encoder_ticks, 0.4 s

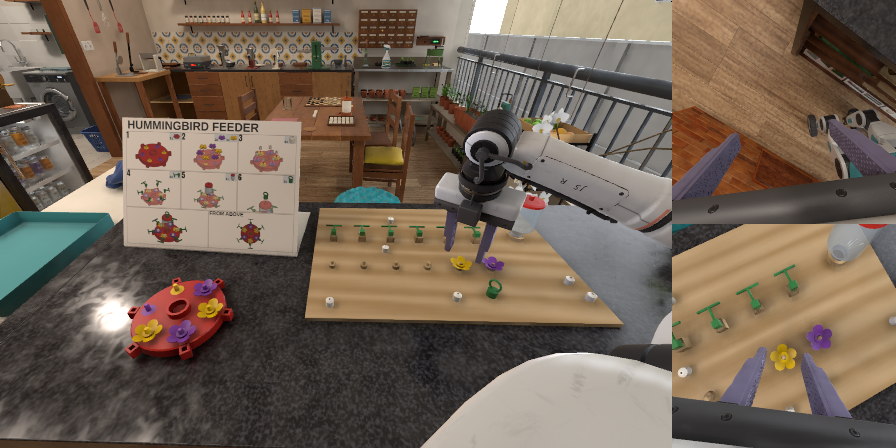R joints 129 102 -117 118 -109 105 -89, 317 -553 63, 6 -28 -96, -98 -21 0, 51. L joints 0 128 18 97 131 -100 17, 352 408 278, 0 0 -100, 0 -100 0, 128. Torso joints 371. Base. Head -40 34. Camera 138 -57 438, 63 -53 -56, -65 -76 0
3518,3211,722,3391,812,3244,1033,51,2053,3507,2255,3155,3538,912,2245,128,371,0,0,2048,1590,2438

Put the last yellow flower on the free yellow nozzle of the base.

3510,3213,717,3391,805,3232,1036,51,2053,3507,2255,3155,3538,912,2245,128,371,0,0,2048,1591,2438
